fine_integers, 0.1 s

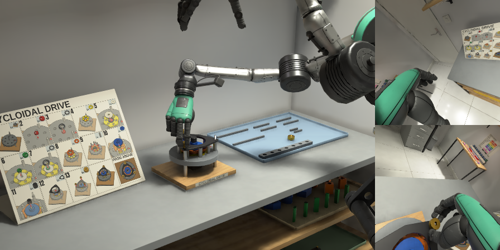R 587 -254 933, 1 0 -100, 20 98 1, 21, tips 15 27 124, 24 64 126, 6 62 126, -10 40 66, -22 39 59. L 540 188 1365, 0 0 -100, -100 0 0, 96, tips 15 12 123, 21 -106 124, 4 -106 125, -13 -107 122, -28 -104 102. Base. Camera 624 1384 1572, -3 -94 -34, -100 3 0
58704,-25362,93301,3201,31128,82,2093,1495,2747,12415,2403,6434,12570,585,6246,12599,-1001,4007,6584,-2161,3919,5916,54039,18816,136545,-22197,22195,67,9600,1511,1203,12308,2107,-10567,12423,399,-10621,12530,-1252,-10690,12154,-2813,-10440,10220,0,0,0

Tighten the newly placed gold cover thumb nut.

58699,-25436,93284,7758,30319,51,320,1643,4319,12070,2302,5727,12370,586,5860,12345,-1001,4008,6284,-2061,3919,5716,54019,18783,136555,-22194,22191,68,9600,1511,1202,12308,2107,-10567,12423,399,-10621,12530,-1252,-10690,12154,-2812,-10440,10220,3,1,2
